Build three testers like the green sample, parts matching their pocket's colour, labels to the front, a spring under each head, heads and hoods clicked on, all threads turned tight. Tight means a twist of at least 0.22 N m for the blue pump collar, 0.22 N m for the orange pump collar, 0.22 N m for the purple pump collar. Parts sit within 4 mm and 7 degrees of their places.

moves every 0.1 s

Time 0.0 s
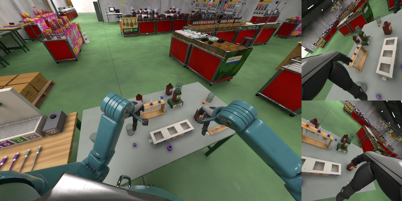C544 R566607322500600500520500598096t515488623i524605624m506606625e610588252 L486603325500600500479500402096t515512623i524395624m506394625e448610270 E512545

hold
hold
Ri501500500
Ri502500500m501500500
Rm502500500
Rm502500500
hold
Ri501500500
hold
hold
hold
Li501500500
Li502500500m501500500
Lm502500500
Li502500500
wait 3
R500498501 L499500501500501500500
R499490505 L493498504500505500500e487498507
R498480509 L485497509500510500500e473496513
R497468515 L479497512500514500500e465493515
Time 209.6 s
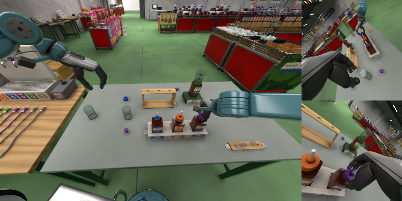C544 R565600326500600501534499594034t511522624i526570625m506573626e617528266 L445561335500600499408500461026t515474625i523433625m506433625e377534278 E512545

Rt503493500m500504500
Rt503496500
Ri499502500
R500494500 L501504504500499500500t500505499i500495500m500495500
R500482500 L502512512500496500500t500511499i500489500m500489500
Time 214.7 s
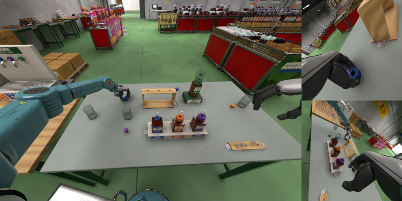C544 R597561303500600500432500573044t514517624i524576625m506576626e636531221 L454630390500600500445500416028t515475625i524432626m506432625e413559308 E512545

L501499500i499510498m500507498
L501494500
L500488500
L499483500
L500481500
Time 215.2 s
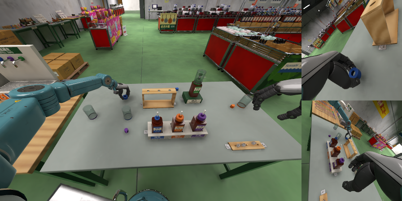C544 R597561303500600500432500573044t514517624i524576625m506576626e636531221 L454625390500600500445500416028t515475625i524432626m506433625e411556308 E512545

L500487500
L500495500
hold
hold
L502490497500498500500e495489500
L506478493500496500500
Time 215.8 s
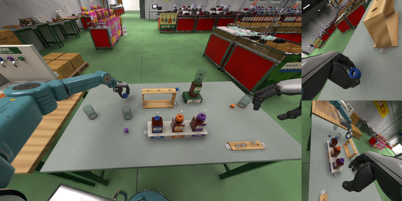C544 R597561303500600500432500573044t514517624i524576625m506576626e636531221 L454621389500600500446500416028t515475625i524432626m506433625e409553308 E512545

L513469485500494500500
L520467476500492500500
L525467470500491500500
L527470466499490500500
L529473465499490499500
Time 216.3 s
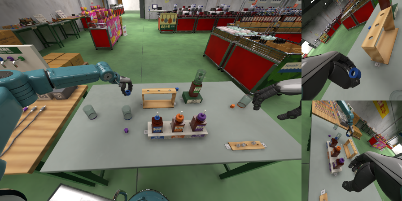C544 R597561303500600500432500573044t514517624i524576625m506576626e636531221 L465604376500600500459500409028t515475625i524432626m506433625e402542305 E512545

L530475464500490499500
L531476463500490500500
L532477463499490500500e512487507
L532479463499491500500e516486509
L532481462499491500500e521487511
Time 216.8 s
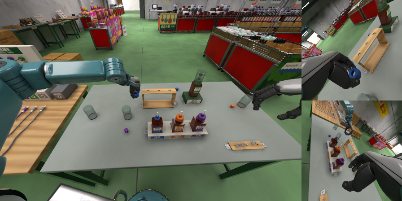C544 R597561303500600500432500573044t514517624i524576625m506576626e636531221 L481591357500600501476501403028t515475625i524432626m506433625e406536308 E512545

L532483461499490500500
L533483461499490500500
L533484461499491500500
L533486461499491500500
L532489462500491500500e545487509
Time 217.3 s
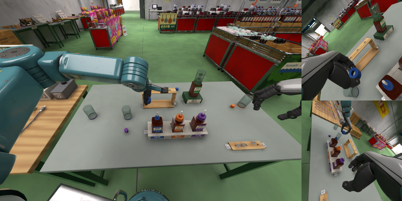C544 R597561303500600500432500573044t514517624i524576625m506576626e636531221 L499582336500600500494500400028t515475625i524432626m506433625e424531314 E512545

L530492464500491500500
L523499472500493500500
L515504483499496500500
L507504493499498500500
hold
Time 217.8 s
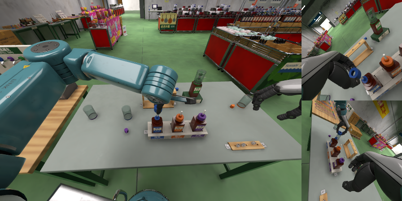C544 R597561303500600500432500573044t514517624i524576625m506576626e636531221 L510581323500600500505500400028t515475625i524432626m506433625e440529317 E512545

hold
L499500500
L499501500
L499505500
L499509499
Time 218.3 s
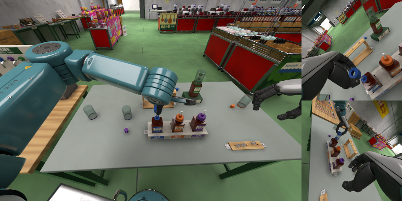C544 R597561303500600500432500573044t514517624i524576625m506576626e636531221 L509583323500600500505500400028t515475625i524432626m506433625e440529317 E512545

L500509499
L500508500
L500511500
L500515500t503483495i498510497
L500519500
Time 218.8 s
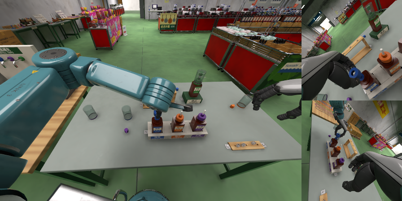C544 R597561303500600500432500573044t514517624i524576625m506576626e636531221 L510589323500600500505500400028t515475625i524432626m506433625e440533317 E512545

L500521500
L500519500
L500515500
L500510500e502502500
L500505500
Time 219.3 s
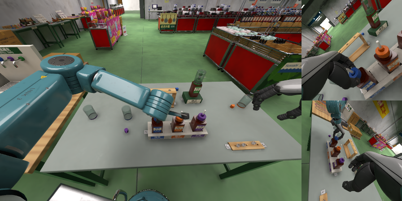C544 R597561303500600500432500573044t514517624i524576625m506576626e636531221 L510597323500600500505500400028t516475624i523431626m506433625e441538317 E512545

hold
L500501500
Lt500483496
hold
L500501500500504500500
L500501500500522500500
L499500500500541500500
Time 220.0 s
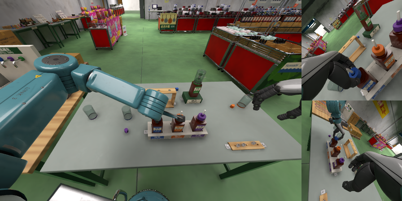C544 R597561303500600500432500573044t514517624i524576625m506576626e636531221 L510597323500600500483500401028t516475624i523431626m506433625e437537317 E512545

L499500499500549500500e454493493
L499500499500547500500
L500500499500540500500
L500501500499533500500
L499501500499530500500
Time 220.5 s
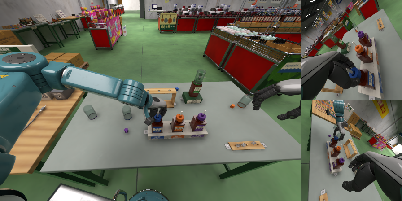C544 R597561303500600500432500573044t514517624i524576625m506576626e636531221 L510597323500600500421500439028t516475624i523431626m506433625e419535313 E512545

L499501500500529500500e490492496
Re499498500 L500501500500528500500
L500501500499528500500
L499501500499529500500
L499501500500529500500
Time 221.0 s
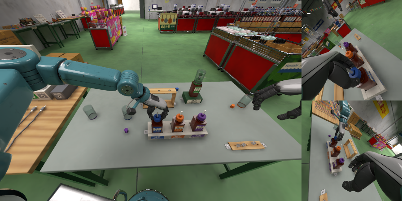C544 R597561303500600500432500573044t514517624i524576625m506576626e636530221 L510597323500600500402500483028t516475624i523431626m506433625e416531312 E512545

L500501500500529500500t499484496
L500501499500529500500
L499501499500529501500
L499501500500530501500
L500501500500536500500
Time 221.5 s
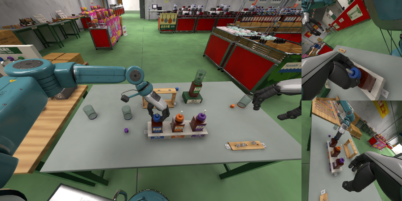C544 R597561303500600500432500573044t514517624i524576625m506576626e636530221 L510597323500600500406500535028t515475624i523432626m506433625e421539314 E512545

L500501500501544500500e533512508
L500502500501549501500
L500501500501552501500
L500501500500554501500e554501503
L500501500500554501500
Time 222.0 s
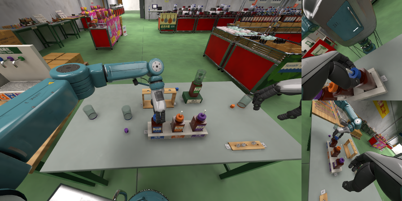C544 R597561303500600500432500573044t514517624i524576625m506576626e636530221 L510597323501600499470501595028t515475624i523432626m506433625e443544317 E512545

L500501500501554501500e548495495
L499501500501550500500
L499501500501531501500
L500501500501512501500
hold
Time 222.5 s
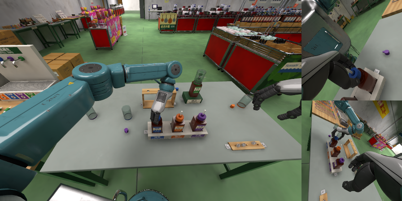C544 R597561303500600500432500573044t514517624i524576625m506576626e636530221 L510597323500600500537500593028t514475624i523432626m506433625e460542315 E512545

hold
Lt501487497i500507498m500505498
L499501501500498500500t500496499i500503499m500502499
Lt500501500i500499500m500499500
L500501500500494500500t500501500i499498500m500499500
L500501500500477500500t500501500i499498500m500498500e483500503
